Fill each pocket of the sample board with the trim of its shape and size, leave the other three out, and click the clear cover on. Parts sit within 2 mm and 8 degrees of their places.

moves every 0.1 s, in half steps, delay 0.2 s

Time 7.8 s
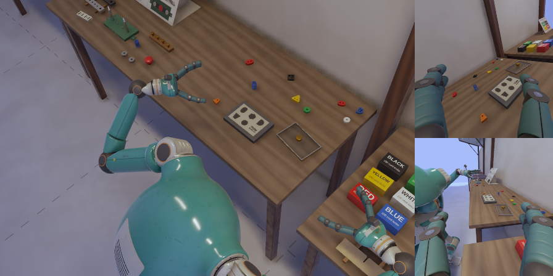C556 R571807389446513583583494555126t500425646i512574647m488574647e557851307 L462809521599507512509535407126t500575645i512426647m488426647e372847462

hold
Re499488483
Re500468458
Re500452443
R500498500e498446442
Re499444450
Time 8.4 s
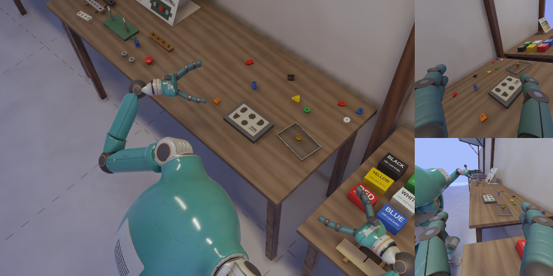C556 R571807389446513583583494555126t500425646i512574647m488574647e557848303 L462809521599507512509535407126t500575645i512426647m488426647e372847462

Re498440454
Re498438458
Re498436466
R497498501e498438473
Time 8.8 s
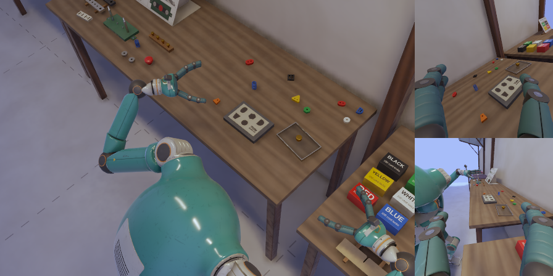C556 R571807389446513583583494555126t500425646i512574647m488574647e557835292 L462809521599507512509535407126t500575645i512426647m488426647e372847462

Re497454482
R500502500
hold
hold
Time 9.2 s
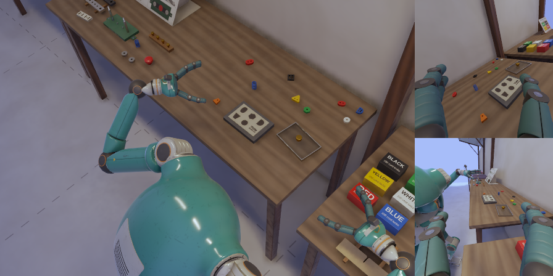C556 R570807389446513583583494555126t500425646i512574647m488574647e556823286 L462809521599507512509535407126t500575645i512426647m488426647e372847462

hold
B500501502
B502503509
B505506520
B507510531
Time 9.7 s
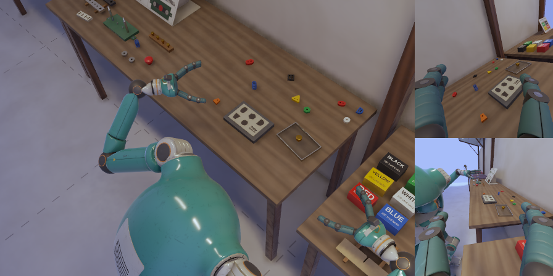C556 R571807389446513583583494555126t500425646i512574647m488574647e556823286 L462809521599507513509535407126t500575645i512426647m488426647e372847462

B509515542
B512518553
B513521562
B514523568
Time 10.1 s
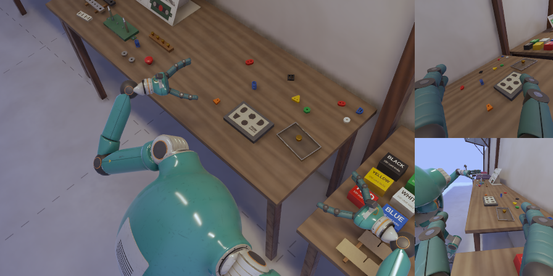C556 R570807404439513578578494562126t500425646i512574647m488574647e565823300 L451809527597507521517535408126t500575645i512426647m488426647e366847460

B515525572
B516526576
B517527578
B517527578
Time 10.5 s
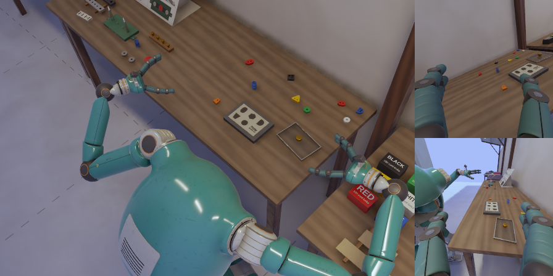C556 R565807439425513564564494576126t500425646i512574647m488574647e580823336 L423809535591507540535535413126t500575645i512426647m488426647e353847453

B516526576
B514525572
B513523566
B512520559
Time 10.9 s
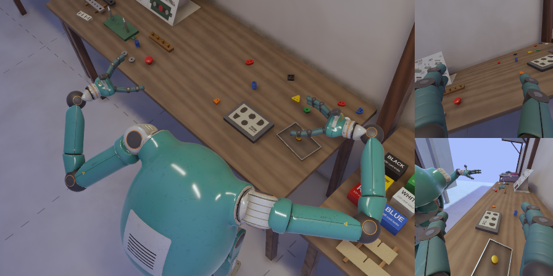C556 R549807479412513545545494589126t500425646i512574647m488574647e588823382 L389809539580507560554535424126t500575645i512426647m488426647e341847443

B511516550
B509513540
B507509528
B504505516
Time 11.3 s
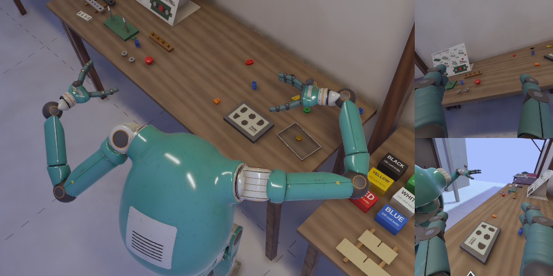C556 R531807505405513528528494596126t500425646i512574647m488574647e587823417 L363809536567507573567535435126t500575645i512426647m488426647e333847432

hold
hold
hold
hold
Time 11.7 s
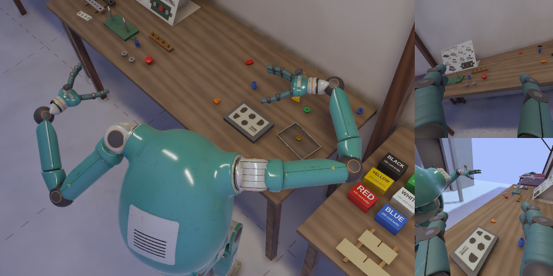C556 R525807513404513523522494597126t500425646i512574647m488574647e586823428 L355809534563507577571535439126t500575645i512426647m488426647e331847429

hold
hold
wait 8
R517510503498500499500t500506500i500494500m500494500e498510503
R536520506498500496500t500512500i500488500m500488500e497512505
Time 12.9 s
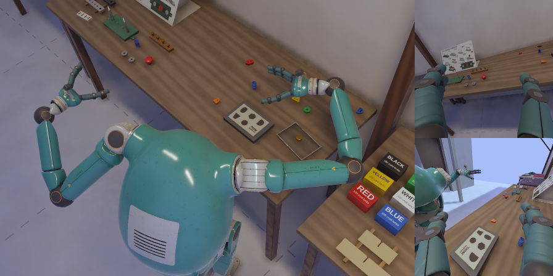C556 R525807513404513523523494597126t500425646i512574647m488574647e586823428 L355809534563507577571535439126t500575645i512426647m488426647e331847429

R559530511495500492500t500511500i500489500m500489500
R571536514494500487500t500509499i500490499m500490499
R584542517493500481500t500507500i500489500m500489500
R593544518492502476500t500506500i500489500m500489500
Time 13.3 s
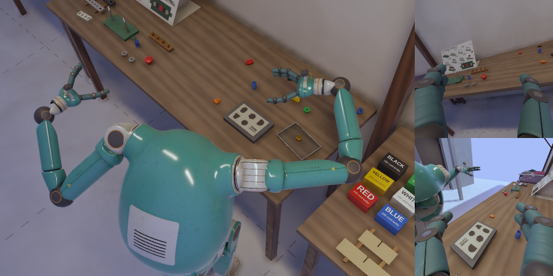C556 R532811514404516523523495597111t500435646i512563647m488563647e585824429 L355809534563507577571535439126t500575645i512426647m488426647e331847429

R597544518489502469500t500506500i500488500m500488500
R597544518487500464500t500507500i500489498m500489498
R598544521488500459500t500507499i500489493m500489493
R597544523485502455500t500508500i500488488m500488488
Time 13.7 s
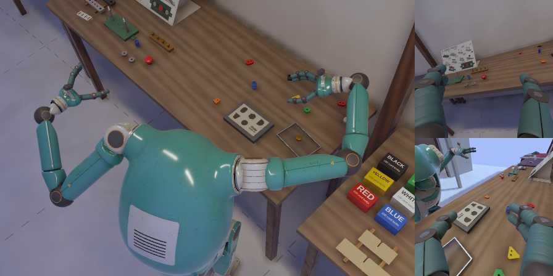C556 R552821518408533522523498597090t500443646i512551647m488551647e585821435 L355809534563507577571535439126t500575645i512426647m488426647e331847429

R595546522484504450500t500509498i500488486m500488486
R593548521485502446500t500509495i500489490m500489490
R587550519484502443500t500509491i500489495m500489495
R582550520483502440500t500510488i500490498m500490498
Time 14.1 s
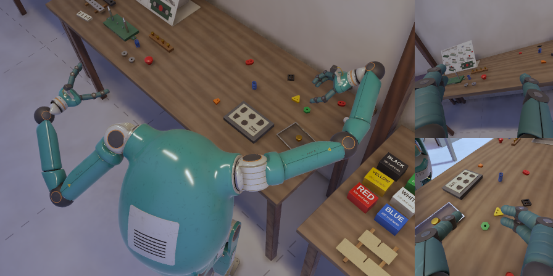C556 R574831522424562518524500597065t500452645i512534636m488534636e583813448 L355809534563507577571535439126t500575645i512426647m488426647e331847429

R574550518484502436500t500511489i500494500m500494500
R563550516485502437500t500510493i500496500m500496500
R549548512487502442500t500507496e500494500
R536542511490500449500t500506499e504496498
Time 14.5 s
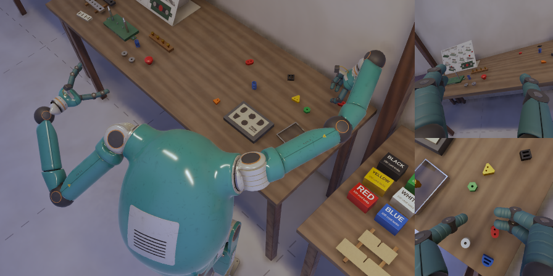C556 R592842526457590510526502597040t500466633i512523631m488523631e579806458 L355809534563507577571535439126t500575645i512426647m488426647e331847429

R524530508493500462500t500505500
R513520506494500475500t500505500
R506512501497500486500t500506498i500497498m500497498
R502506501500500493500t500501499i500499499m500499499
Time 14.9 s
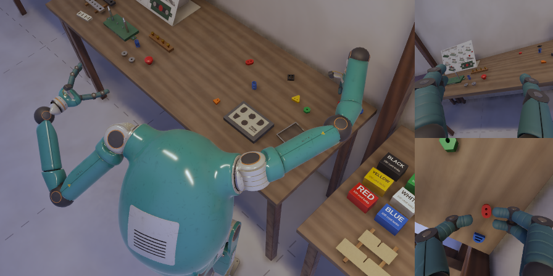C556 R601851527492600502527500596030t500474629i512521631m488521631e579806458 L355809534563507577571535439126t500575645i512426647m488426647e331847429

R503504499499502497500t500500501i500501500m500501500
Rt500499501
R499500502500500500500i500501501m500501501
hold
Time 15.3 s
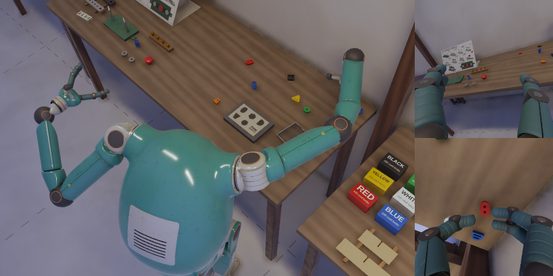C556 R603853528500600500528500596025t500478629i512520630m488520630e579806458 L355809534563507577571535439126t500575645i512426647m488426647e331847429

hold
hold
R499510502
R501522503
R501530503
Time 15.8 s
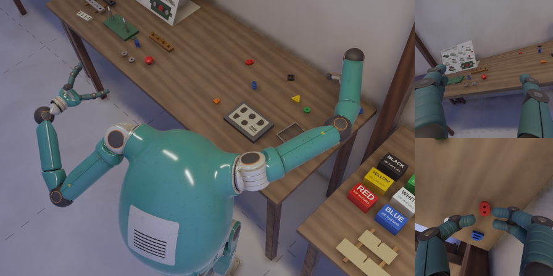C556 R603853528500600500528500596027t500478629i512521631m488521631e579806458 L355809534563507577571535439126t500575645i512426647m488426647e331847429

R501528503
R499522502
R500514500
R500508500
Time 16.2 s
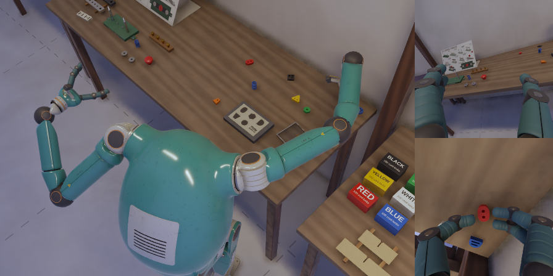C556 R603859528500600500528500596027t500478629i512521631m488521631e578809458 L355809534563507577571535439126t500575645i512426647m488426647e331847429

R500504500
hold
hold
hold
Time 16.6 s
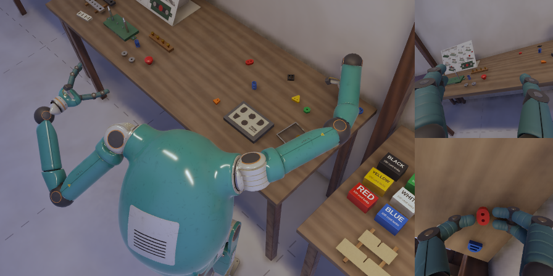C556 R603861528500600500528500596027t500478629i512521631m488521631e579810458 L355809534563507577571535439126t500575645i512426647m488426647e331847429

Rt500505500i500495500m500495500
hold
Rt500505500i500495500m500495500
Rt500503500i500495500m500495500
Rt500502500i500495500m500495500
Rt500498500i500499500m500498500
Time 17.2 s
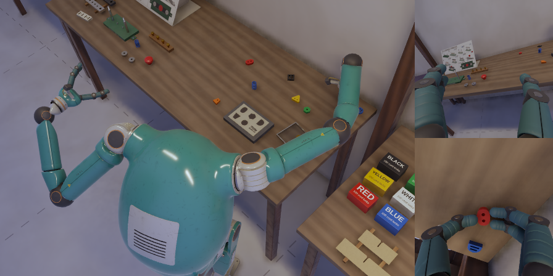C556 R603861528500600500528500596018t500482629i512517631m488517631e578810458 L355809534563507577571535439126t500575645i512426647m488426647e331847429

Rt500500499i500499499m500499499
Rt500502498i500498498m500498498
R500498500t500503498i500498498
R500494500t500504499i500496499m500497499
R497484501
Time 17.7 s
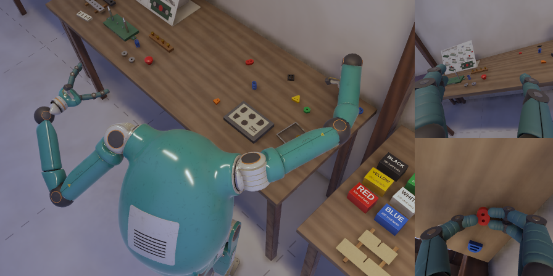C556 R603861528500600500528500596015t500482629i512515631m488515631e578810458 L355809534563507577571535439126t500575645i512426647m488426647e331847429

R496472500498498499500
R486460500501494498500t500504498i500496498
R468450499500490500500
R443446497500484500500
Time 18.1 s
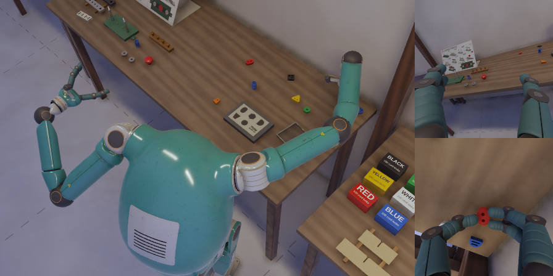C556 R602856528500600500527500596015t500482630i512514631m488514631e578809458 L355809534563507577571535439126t500575645i512426647m488426647e331847429

R417450497500476500500
R397460495500470500500e506486487
R386470494499466502500e503486492
R381478494499464502500e498492503
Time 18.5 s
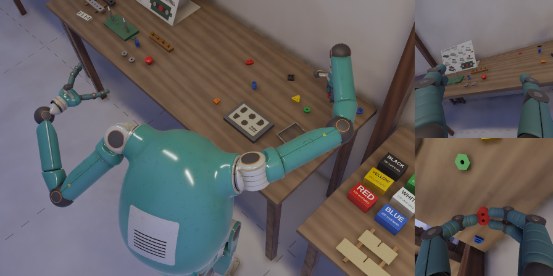C556 R587846528501600500512500599015t500482630i512514631m488514631e580805456 L355809534563507577571535439126t500575645i512426647m488426647e331847429

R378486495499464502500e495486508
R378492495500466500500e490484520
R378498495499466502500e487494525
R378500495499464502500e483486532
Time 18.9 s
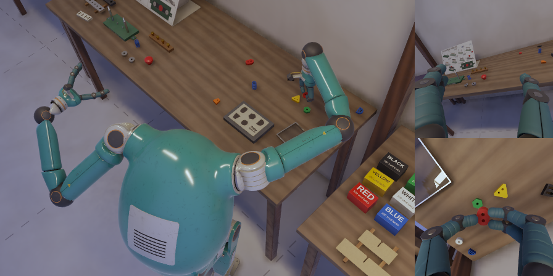C556 R562841526501600500486500599015t500482630i512514631m488514631e580802456 L355809534563507577571535439126t500575645i512426647m488426647e331847429

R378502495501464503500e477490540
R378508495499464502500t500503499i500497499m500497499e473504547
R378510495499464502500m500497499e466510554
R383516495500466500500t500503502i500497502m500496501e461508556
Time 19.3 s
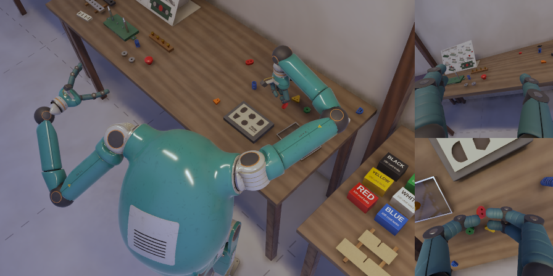C556 R535842525501600500460500592009t500486628i512511629m488512630e576800462 L355809534563507577571535439126t500575645i512426647m488426647e331847429

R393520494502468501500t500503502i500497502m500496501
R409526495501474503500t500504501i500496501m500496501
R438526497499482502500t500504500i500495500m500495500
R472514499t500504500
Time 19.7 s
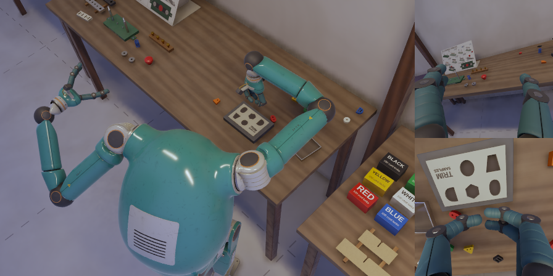C556 R511846524501600501439500579002t500489629i512508631m488508631e567802474 L355809534563507577571535439126t500575645i512426647m488426647e331847429

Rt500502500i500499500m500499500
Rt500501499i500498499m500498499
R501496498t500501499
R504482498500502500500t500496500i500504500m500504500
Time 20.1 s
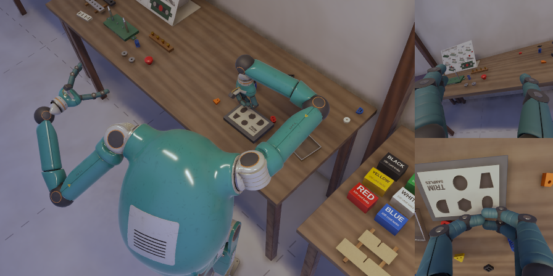C556 R505848523501600500435500576000t500493629i512505631m488505631e564804479 L355809534563507577571535439126t500575645i512426647m488426647e331847429

R515468495500504500500t500486501i500515501m500515501e510468487
R539466487500512500500t500481501i500521501m500521501e528458466
R561478474500522500500i500518500e542470448
R575498467500526500500e550490435
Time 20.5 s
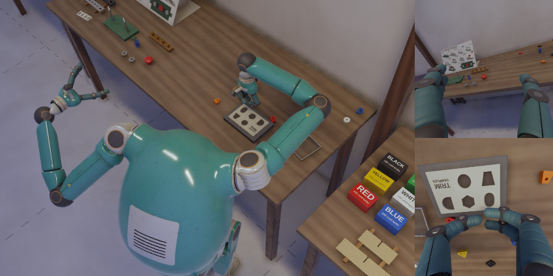C556 R507844522500600500437500577009t500485630i512512631m488512631e565801478 L355809534563507577571535439126t500575645i512426647m488426647e331847429

R578518466500526500500
R569532472500524500500
R556542478498520499500
R537546486498514499500
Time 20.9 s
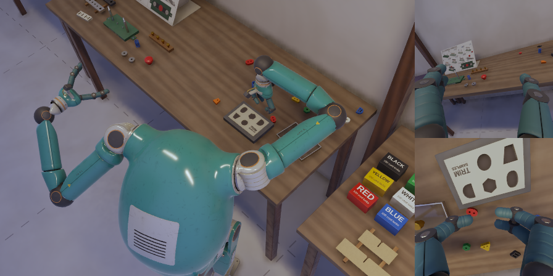C556 R523845516500600501452500588035t500473630i512526631m488525631e574798465 L355809534563507577571535439126t500575645i512426647m488426647e331847429

R522542490500508500500
R510530495
R504518498
R500510500
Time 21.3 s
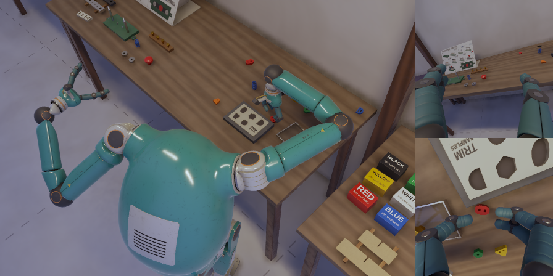C556 R530854513500600500460500592035t500473630i512526631m488525631e579801457 L355809534563507577571535439126t500575645i512426647m488426647e331847429

R500506500
R500504500
R500502500500502500500
hold
